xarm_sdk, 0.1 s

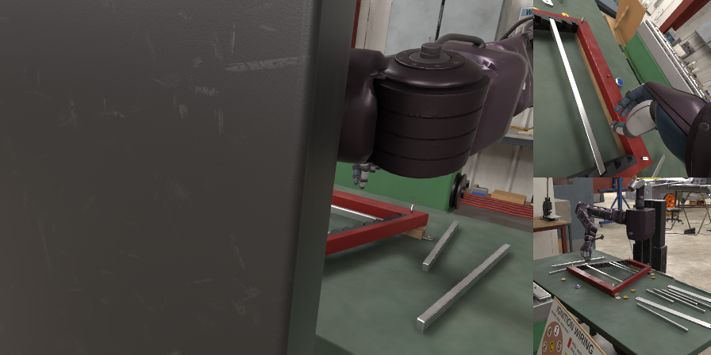R 549 -74 114, 0 0 -100, 95 32 0, 15, tips 13 26 104, 20 53 105, 5 54 106, -8 34 55, -18 33 49. Base. Camera -290 -157 335, 90 34 -27, 37 -93 7
arm.set_servo_cartesian([549.1, -74.1, 113.8, -179.9, 0.2, 108.8])
arm.set_gripper_position(155)
arm.move_thumb(12.6, 26.2, 104.2)
arm.move_index(20.3, 53.3, 105.2)
arm.move_middle(5.5, 53.6, 105.6)
arm.move_ring(-8.2, 33.7, 55.5)
arm.move_little(-18.0, 33.1, 49.3)
base.move(0.0, 0.0, 0.0)

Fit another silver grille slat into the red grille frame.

arm.set_servo_cartesian([548.2, -108.8, 113.0, -179.9, 0.0, 118.8])
arm.set_gripper_position(164)
arm.move_thumb(12.6, 25.2, 104.2)
arm.move_index(20.1, 52.5, 105.1)
arm.move_middle(5.7, 53.2, 105.5)
arm.move_ring(-8.3, 33.8, 54.9)
arm.move_little(-17.9, 33.2, 49.5)
